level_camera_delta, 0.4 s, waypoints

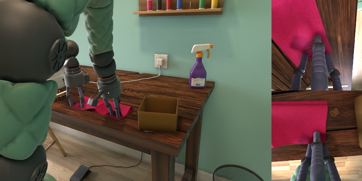R -95 376 694, 10 98 17, 99 -9 -5, 22. L -277 389 818, 1 100 0, -31 0 -95, 52. Camera 402, -2 38 92, 100 5 0

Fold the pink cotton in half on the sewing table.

R496468496500500500503 L499502498499500500501
